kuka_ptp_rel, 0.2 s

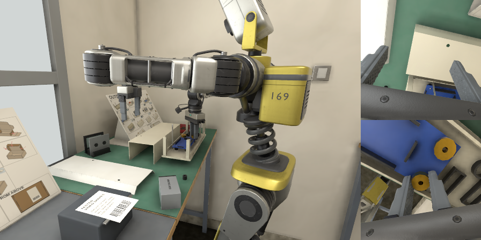R joints 75 34 -92 122 -106 88 23, 323 -85 76, 0 0 -100, 91 -41 0, 23. L joints 94 41 -87 95 -87 95 74, 469 180 204, 0 0 -100, 34 -94 0, 92. Torso joints 464. Base. Camera -167 676 368, 59 -78 -23, -79 -61 2

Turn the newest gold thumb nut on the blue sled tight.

R: PTP_REL {A1 -1.17, A2 0.02, A3 1.51, A4 0.08, A5 -0.32, A6 1.21, A7 25.18}
R: GRIP(17.3)
L: PTP_REL {A1 0.15, A2 -0.03, A3 0.07, A4 -0.06, A5 0.12, A6 0.16, A7 -0.01}
SET_torso({t1 -1.5})
